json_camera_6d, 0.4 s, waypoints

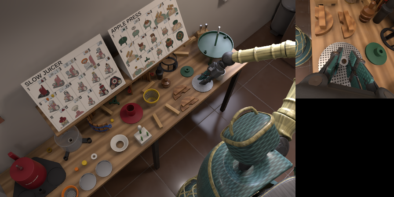R 362 -118 1800, -56 53 64, -23 -84 49, 22. Base. Camera 2323, -5 -50 -87
{"arm": {"position": [0.362, -0.118, 1.800], "rotation": [-0.796, -0.119, -0.593, -0.235, -0.842, 0.485], "gripper": 0.022}, "base": [0.000, 0.000, 0.000]}

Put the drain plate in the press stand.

{"arm": {"position": [0.360, -0.130, 1.782], "rotation": [-0.800, -0.126, -0.587, -0.231, -0.837, 0.495], "gripper": 0.009}, "base": [-0.001, 0.000, 0.000]}
